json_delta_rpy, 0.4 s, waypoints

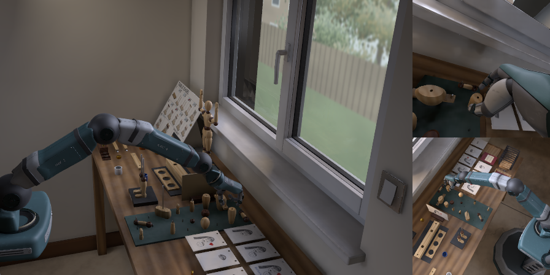R 793 110 94, 7 27 -96, 97 -24 0, 27, tips 15 18 124, 15 76 125, 6 43 74. Base. Camera 342 -1376 1004, 21 90 -39, 98 -21 4

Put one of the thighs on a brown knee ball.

{"arm": {"position": {"x": 7.3, "y": -5.8, "z": -0.1}, "rotation": {"roll": -0.1, "pitch": -0.3, "yaw": -0.2}, "thumb": {"thumb_x": 0.1, "thumb_y": -0.2, "thumb_z": 0.5}, "index": {"index_x": 0.0, "index_y": -0.2, "index_z": 0.6}, "middle": {"middle_x": -0.1, "middle_y": 0.2, "middle_z": -0.2}}}
